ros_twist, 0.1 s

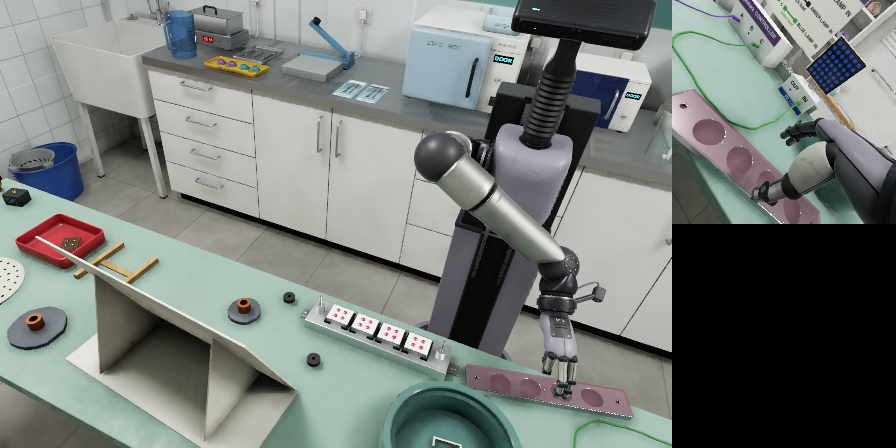R 438 152 62, 13 10 -99, 96 25 15, 68, tips 12 -1 105, 20 80 105, 5 79 105, -9 34 56. Base. Camera 1069 -37 765, -73 -31 -61, -42 91 5

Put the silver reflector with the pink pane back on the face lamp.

twist: {linear: {x: 0.007, y: -0.005, z: -0.102}, angular: {x: -0.09, y: 0.15, z: -0.01}}
gripper: {position: 0.069}
thumb: {thumb_x: 0.000, thumb_y: 0.000, thumb_z: 0.000}
index: {index_x: 0.000, index_y: 0.000, index_z: 0.000}
middle: {middle_x: 0.000, middle_y: 0.000, middle_z: 0.000}
ring: {ring_x: 0.000, ring_y: 0.000, ring_z: 0.000}
cmd_vel: {linear: {x: 0.000, y: 0.000}, angular: {z: 0.00}}
